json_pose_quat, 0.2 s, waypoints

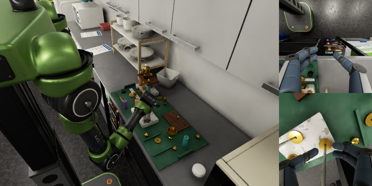R 456 18 1066, 1 2 -100, -39 -92 -2, 32, tips 0 -25 130, 12 24 130, -12 24 131. L 242 501 1143, 0 0 -100, 9 100 0, 40, tips 0 29 145, 12 -28 146, -12 -28 147. Base. Camera 82 -623 1856, 36 70 -62, 89 -46 -1
{"right": {"position": [0.456, 0.018, 1.066], "rotation": [0.011, -0.980, 0.197, -0.002], "gripper": 0.032, "thumb": [0.000, -0.025, 0.130], "index": [0.012, 0.024, 0.130], "middle": [-0.012, 0.024, 0.131]}, "left": {"position": [0.242, 0.501, 1.143], "rotation": [0.001, -0.044, -0.999, -0.001], "gripper": 0.040, "thumb": [0.000, 0.029, 0.145], "index": [0.012, -0.028, 0.146], "middle": [-0.012, -0.028, 0.147]}, "base": [0.000, 0.000, 0.000]}

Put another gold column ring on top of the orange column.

{"right": {"position": [0.456, 0.019, 1.067], "gripper": 0.033, "thumb": [0.000, -0.026, 0.130], "index": [0.012, 0.025, 0.130]}, "left": {"thumb": [0.000, 0.028, 0.145]}}
